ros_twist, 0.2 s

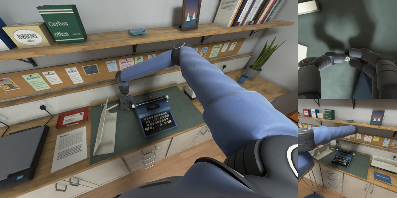R 810 -67 35, 0 0 -100, 11 -99 0, 7, tips 0 -15 158, 15 13 159, -15 15 160. Base. Head -20 45. Camera 135 -32 817, 66 -24 -71, -34 -94 0

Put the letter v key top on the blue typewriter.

twist: {linear: {x: -0.001, y: 0.001, z: 0.075}, angular: {x: 0.00, y: 0.00, z: 0.00}}
gripper: {position: 0.004}
thumb: {thumb_x: 0.000, thumb_y: 0.000, thumb_z: 0.000}
index: {index_x: 0.000, index_y: 0.000, index_z: 0.000}
middle: {middle_x: 0.000, middle_y: 0.000, middle_z: 0.000}
cmd_vel: {linear: {x: 0.000, y: 0.000}, angular: {z: 0.00}}
head: {pan: 0.00, tilt: 0.00}
